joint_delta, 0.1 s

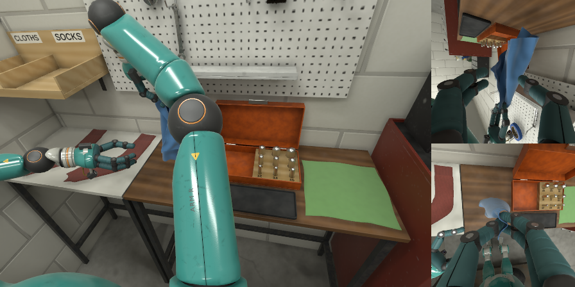R joints 157 29 -77 46 -87 113 -42, 587 -9 320, 30 -17 -94, -2 -99 17, 0, tips 0 -5 146, 12 3 147, -12 3 146. L joints 101 100 -67 130 -27 8 35, 517 103 175, 47 -86 -21, 88 48 0, 50, tips 0 34 146, 12 -33 147, -12 -33 147. Torso joints 318. Base. Camera 45 -280 596, 78 18 -61, 17 -98 -7

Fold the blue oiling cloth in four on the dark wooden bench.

R500501500503500499501501t500522488i500484491m500486493 L497500503499502502497501t500500500i500500500m500500500 B500500500
